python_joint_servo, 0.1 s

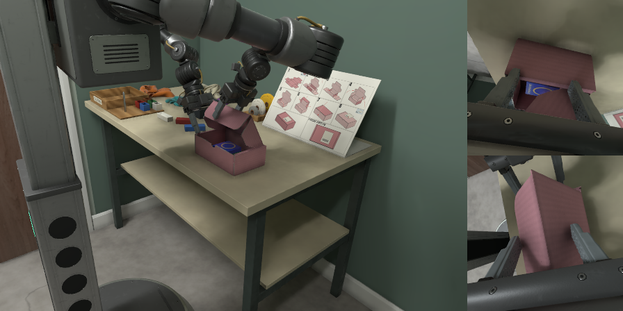R joints 71 17 -87 100 -63 -3 74, 431 25 159, -16 49 -86, 99 10 -13, 73. L joints 71 41 -109 113 -33 -13 63, 416 123 82, 5 -54 -84, 100 9 0, 72. Torso joints 841. Base. Camera -177 -891 521, 52 74 -42, 83 -56 3
right.servo_j([1.246, 0.299, -1.518, 1.744, -1.096, -0.050, 1.286])
right.gripper.move(0.073)
left.servo_j([1.237, 0.713, -1.909, 1.973, -0.572, -0.231, 1.103])
left.gripper.move(0.072)
torso.move(0.841)
base.move(0.000, 0.000, 0.000)

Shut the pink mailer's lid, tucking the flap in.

right.servo_j([1.179, 0.319, -1.557, 1.801, -1.022, -0.227, 1.217])
right.gripper.move(0.070)
left.servo_j([1.226, 0.698, -1.915, 1.952, -0.574, -0.233, 1.102])
torso.move(0.840)
